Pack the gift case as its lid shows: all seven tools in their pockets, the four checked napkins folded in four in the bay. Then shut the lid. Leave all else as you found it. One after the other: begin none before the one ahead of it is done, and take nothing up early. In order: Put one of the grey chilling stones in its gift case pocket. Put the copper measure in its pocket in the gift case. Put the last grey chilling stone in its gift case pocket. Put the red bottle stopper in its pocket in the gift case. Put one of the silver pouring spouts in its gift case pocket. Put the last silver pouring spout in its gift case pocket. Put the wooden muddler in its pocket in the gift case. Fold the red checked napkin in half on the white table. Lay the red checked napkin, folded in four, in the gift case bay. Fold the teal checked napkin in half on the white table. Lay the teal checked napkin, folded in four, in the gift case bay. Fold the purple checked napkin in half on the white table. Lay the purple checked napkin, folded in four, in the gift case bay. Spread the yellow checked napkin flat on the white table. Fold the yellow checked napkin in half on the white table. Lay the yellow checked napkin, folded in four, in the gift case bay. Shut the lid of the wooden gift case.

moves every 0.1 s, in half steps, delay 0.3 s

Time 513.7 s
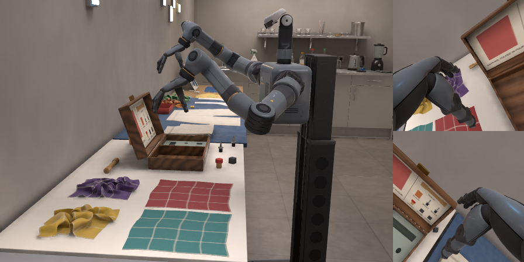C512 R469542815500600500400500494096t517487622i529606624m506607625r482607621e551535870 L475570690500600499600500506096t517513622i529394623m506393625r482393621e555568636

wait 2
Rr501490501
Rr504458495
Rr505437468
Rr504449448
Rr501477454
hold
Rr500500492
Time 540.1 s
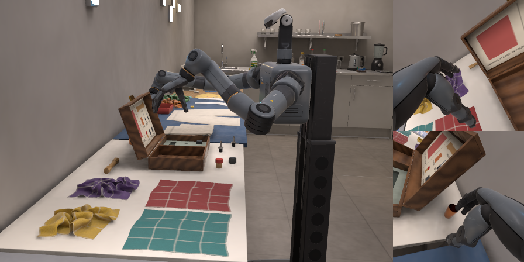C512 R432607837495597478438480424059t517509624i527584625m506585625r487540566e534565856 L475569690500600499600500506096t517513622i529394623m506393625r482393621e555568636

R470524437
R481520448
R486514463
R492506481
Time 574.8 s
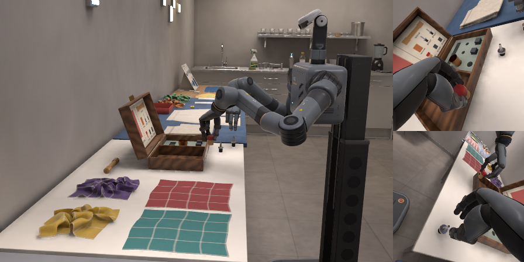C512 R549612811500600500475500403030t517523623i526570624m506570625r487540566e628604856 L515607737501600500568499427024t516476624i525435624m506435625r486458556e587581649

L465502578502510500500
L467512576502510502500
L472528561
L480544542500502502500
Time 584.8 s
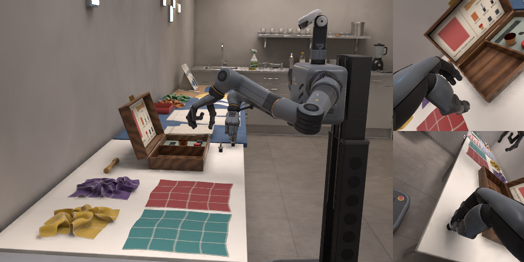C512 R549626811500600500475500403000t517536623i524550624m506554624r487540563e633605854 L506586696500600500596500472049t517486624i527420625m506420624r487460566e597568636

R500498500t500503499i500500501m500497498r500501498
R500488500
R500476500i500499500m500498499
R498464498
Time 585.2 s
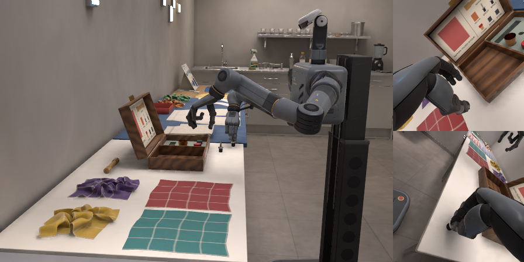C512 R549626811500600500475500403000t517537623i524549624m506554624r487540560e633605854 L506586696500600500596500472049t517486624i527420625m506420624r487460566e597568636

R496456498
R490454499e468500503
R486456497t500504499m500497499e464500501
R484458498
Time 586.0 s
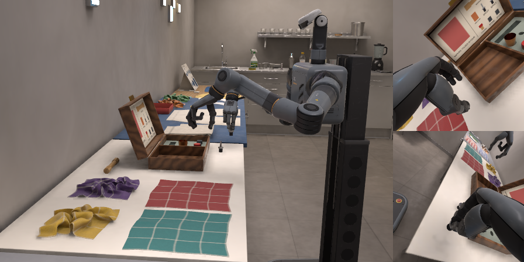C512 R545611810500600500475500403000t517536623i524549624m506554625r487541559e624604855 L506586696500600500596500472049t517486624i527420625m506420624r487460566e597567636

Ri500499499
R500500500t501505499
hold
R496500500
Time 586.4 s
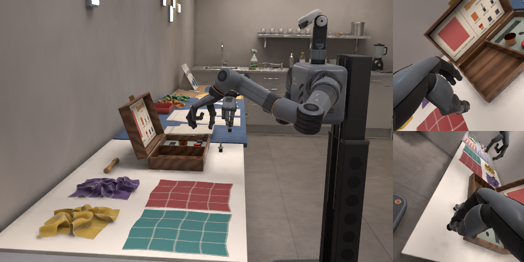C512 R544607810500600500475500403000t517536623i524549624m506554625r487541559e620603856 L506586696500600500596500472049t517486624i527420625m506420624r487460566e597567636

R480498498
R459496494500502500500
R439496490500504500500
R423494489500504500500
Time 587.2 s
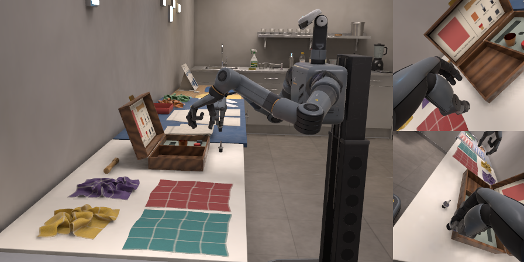C512 R526606807501600500472500404000t518537623i524550624m506554625r487542559e603600855 L506586696500600500596500472049t517486624i527420625m506420624r487460566e597567636

R416498482500506502500 Le500492498
R416504480500506502500
R417510478500504502500
R421516477500504502500
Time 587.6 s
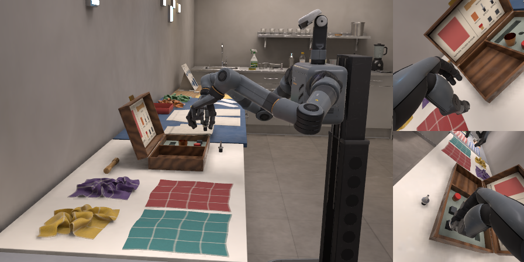C512 R508605805501600500468500405000t518537623i524549624m506553624r487542558e588596851 L506586696500600500596500472049t517486624i527420625m506420624r487460566e597567635

R438532482
R457546488500502502500
R477546494
R492538499
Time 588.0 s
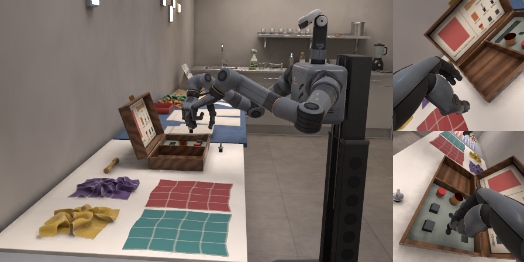C512 R493608801501600500466500406000t518537623i524549624m506553624r487542558e578592845 L506586696500600500596500472049t517486624i527420625m506420624r487460566e597566635

R500522500
hold
hold
R500506502
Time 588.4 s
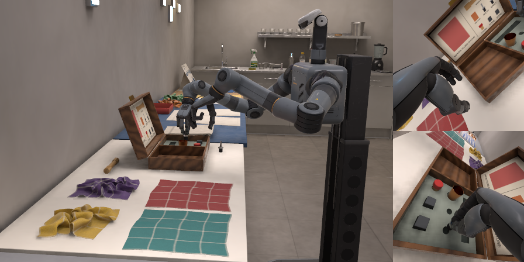C512 R489617800501600500465500406000t518537623i524549624m506553624r487542558e576593842 L506586696500600500596500472049t517486624i527420625m506420624r487460566e597566635

R501512506
R503516506
R503514506
hold
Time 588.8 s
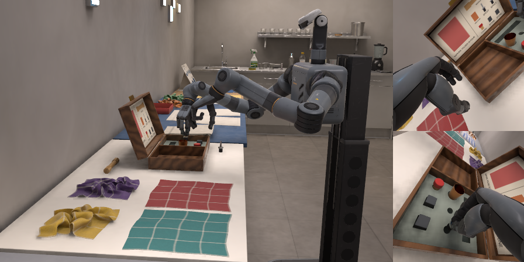C512 R489618800500600500465500406000t518537623i524549624m506553624r487542558e577594842 L506586696500600500596500472049t517486624i527420625m506420624r487460566e597567635

hold
R500500500
Rt499506498
hold
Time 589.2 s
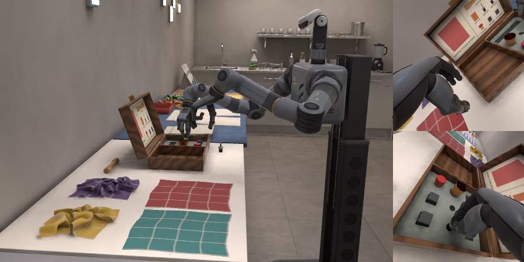C512 R489620801500600500465500406000t518537623i524549624m506553624r487542558e578594842 L506586696500600500596500472049t517486624i527420625m506420624r487460566e597566635

R500502500
R500506500
R500508500
R500506500
R502506500
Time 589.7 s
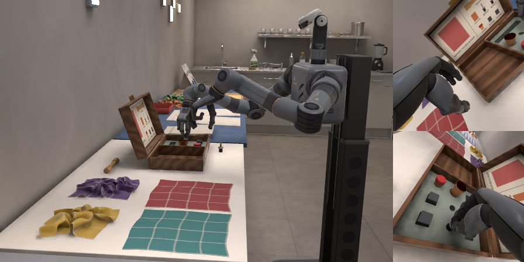C512 R489621801500600500465500406000t517537623i524549624m506554624r487542558e578594842 L506586696500600500596500472049t517486624i527420625m506420624r487460566e597567635

R502506500
R500504500
hold
R500500500
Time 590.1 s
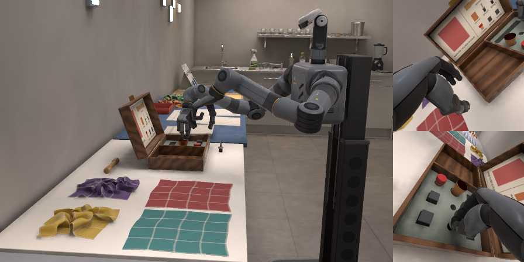C512 R489622801500600500465500406000t517537623i524549624m506554624r487542558e578595842 L506586696500600500596500472049t517486624i527420625m506420624r487460566e597567635

hold
hold
R500502500
hold
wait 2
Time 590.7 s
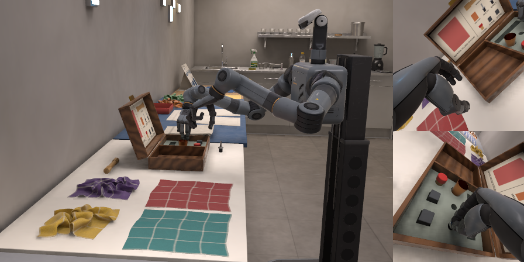C512 R489623801500600500465500406000t517537623i524549624m506554624r487542558e578595842 L506586696500600500596500472049t517486624i527420625m506420624r487460566e597567635

Rt500503499i500499500m500498499
Rt500501500i500499500m500499500
Rt500499500i500501500m500501500
R500502500t500498500i500505501m500502500
Rt500498500i500504500m500503500
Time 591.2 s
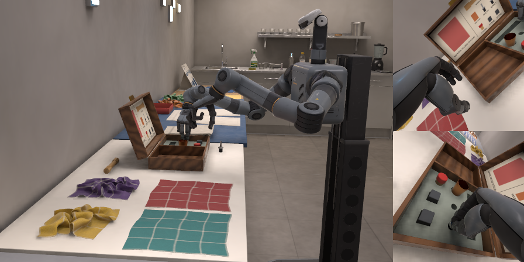C512 R489623801500600500465500406000t517537623i524549624m506554625r487542558e578595842 L506586696500600500596500472049t517486624i527420625m506420624r487460566e597566635

Rt500498500i501507501m500503500
Rt500492500i501516500m500510500r500499503
Rt500490500i502519501m500511500r500499505
Rt500493500r500499505
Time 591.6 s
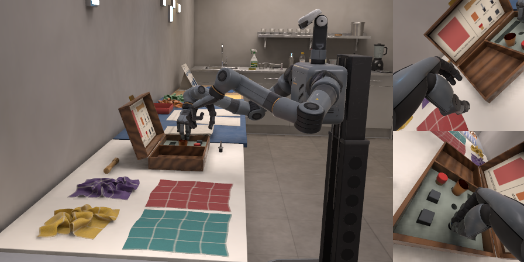C512 R489623801500600500465500406002t517534624i524548624m506557625r487542558e578595842 L506586696500600500596500472049t517486624i527420625m506420624r487460566e597567635

Ri501508500r500499505
hold
hold
Ri500501500r500500501
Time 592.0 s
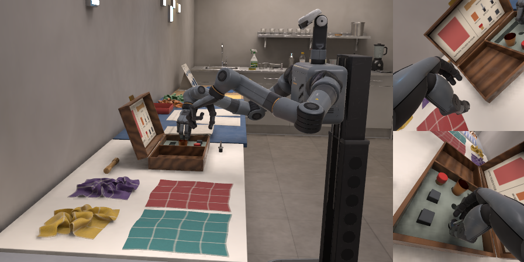C512 R489623801500600500465500406024t517526624i525566625m506567625r487541563e578595842 L506586696500600500596500472049t517486624i527420625m506420624r487460566e597567635

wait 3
R500478500m500501500
R504454500t500499500i500501500
R516436494500502500500
R531434487500506500500
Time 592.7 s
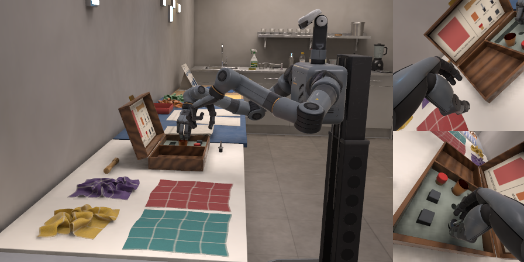C512 R489623801500600500465500406026t517525624i525568625m506568625r487540566e578594842 L506586696500600500596500472049t517486624i527420625m506420624r487460566e597567635

R554454477500510500500
R577482466500512500500
R587498461498514498500
R587500461498514498500e561538504
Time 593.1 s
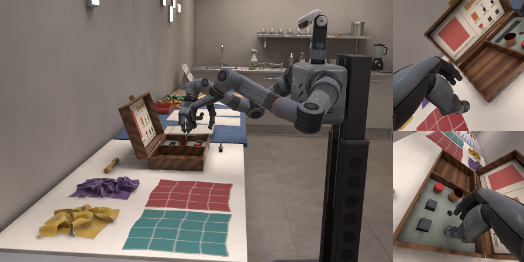C512 R492611799500600500463500407028t517525624i526569625m506569625r487540566e578593844 L505586696500600500596500472049t517486624i527420625m506420624r487460566e597566635

R587500461498514498500e560536500
R585502462500512500500
R577514464500510500500
R566524472
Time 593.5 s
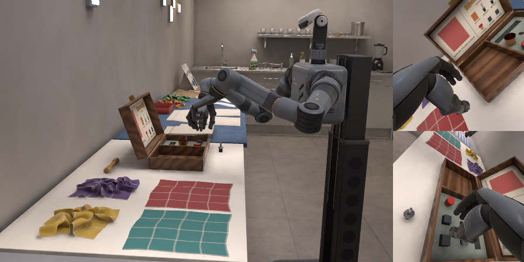C512 R512609791500600500453500412028t517525624i526569625m506569625r487540566e593602847 L506586696500600500596500472049t517486624i527420625m506420624r487460566e597567635

R548528479
R531524487500500498500
R515514492
hold
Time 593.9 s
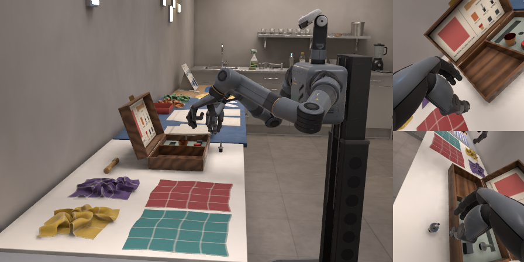C512 R526612784499600500448500415028t517525624i526569625m506569625r487540566e603606847 L506586696500600501596500472049t517486624i527420625m506420624r487460566e597567635

hold
hold
R502514500
R502530500
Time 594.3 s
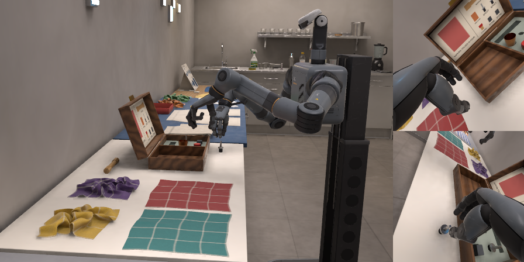C512 R530615782500600500448500415028t517525624i526569625m506569625r487540566e607607847 L506586696500600500596500472049t517486624i527420625m506420624r487460566e597567635

R502536498
R502536500
R502536500
R500534500
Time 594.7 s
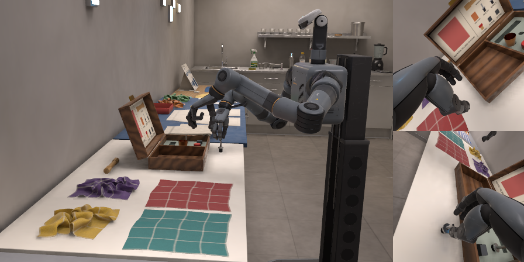C512 R531619782500600500448500415028t517525624i526569625m506569625r487540566e608608847 L506586696500600500596500472049t517486624i527420625m506420624r487460566e597567635

R500520500
hold
hold
hold
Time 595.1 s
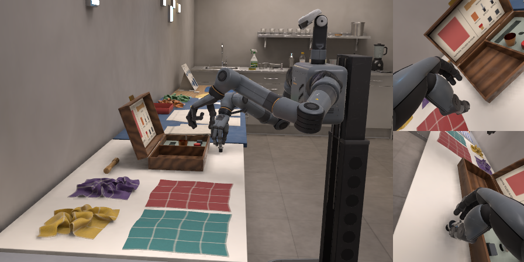C512 R531627782500600500448500415028t517525624i526569625m506569625r487540566e612609847 L506586696500600500596500472049t517486624i527420625m506420624r487460566e597567635

Rt500505500i499494500m500495500
hold
Rt500505500i499493500m500494500
Rt500504500i499493500m500494500
Rt500504500i499493500m500494500
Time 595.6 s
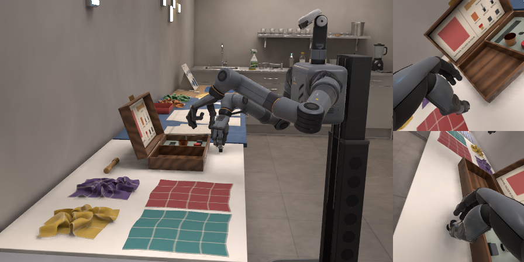C512 R531627782500600500448500415021t517528624i525565625m506565625r487540566e612609847 L506586696500600500596500472049t517486624i527420625m506420624r487460566e597567635

Rt500504500i499493500m500494500
Rt500504500i499493499m500494500
Rt500505500m500494500
Rt500505500m500495499
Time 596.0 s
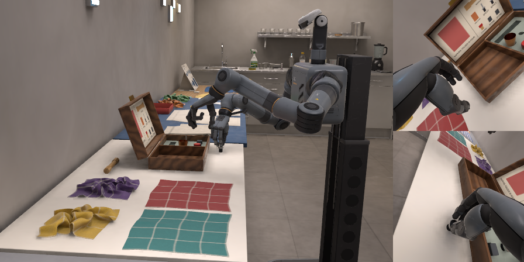C512 R531627782500600500448500415010t517532624i524558625m506559625r487540566e612609847 L506586696500600500596500472049t517486624i527420625m506420624r487460566e597567635

Rt500501500m500499499
Rt500504498i500498499m500498498
Rt501506498i500497499m500497498r500500497
hold
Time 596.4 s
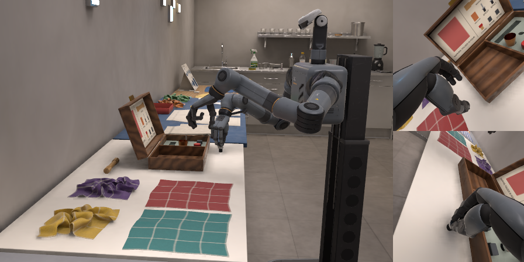C512 R531627782500600500448500415001t517536624i524552625m506554625r487540566e612609847 L506586696500600500596500472049t517486624i527420625m506420624r487460566e597567635

Ri500497499m500496499r500500497
Rr500500497
Rt500505498r500500497
Rt500506498r500500497
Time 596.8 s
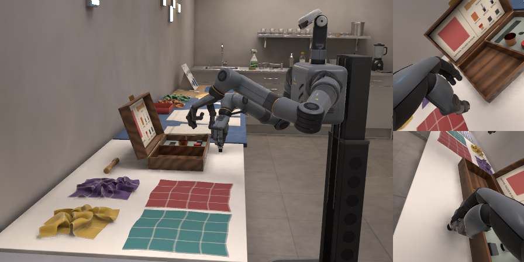C512 R531627782500600500448500415000t517537623i524552624m506553624r487540564e612609847 L506586696500600500596500472049t517486624i527420625m506420624r487460566e597567635

R500490500500502500500
R500470500500504500500r500501498
R500448500500506500500e482500496
R500430500500508500500
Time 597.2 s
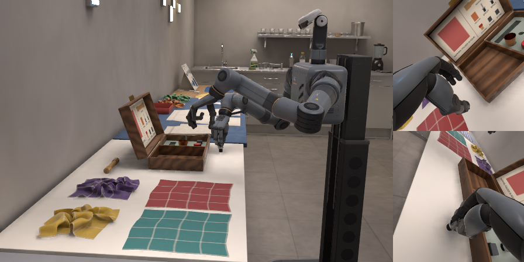C512 R531627782500600500448500415000t517537623i524551624m506553625r487540560e612609847 L506586696500600500596500472049t517486624i527420625m506420624r487460566e597567635

R492422501500510500500
R476426502500514500500
R452448505500516500500
R430474507500518498500
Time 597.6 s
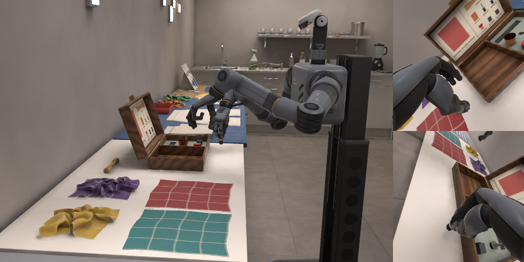C512 R530612782500600500442500418000t517537623i524551624m506553625r487541559e606608847 L506586696500600500596500472049t517486624i527420625m506420624r487460566e597567635

R418492508500518498500
R416498508500518500500
R416500508500520502500
R416500508500520502500
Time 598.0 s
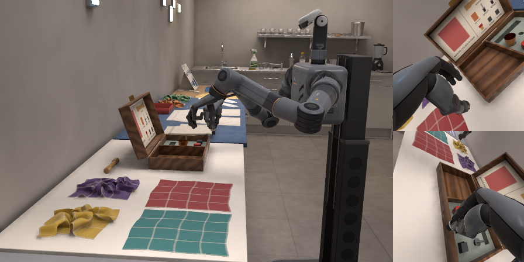C512 R517605784501600500432501426000t517537623i524551624m506553625r487541559e594604844 L506586696500600500596500472049t517486624i527420625m506420624r487460566e597567635

R416504506500518502500
R418512506500516502500
R432528505500514502500
R456548502
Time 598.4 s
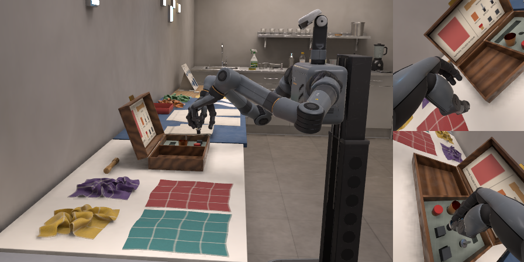C512 R501605785501600499424500436000t517537623i524551624m506553625r487541559e586602841 L506586696500600500596500472049t517486624i527420625m506420624r487460566e597567635

R476554500
R488548501
R494530501
hold
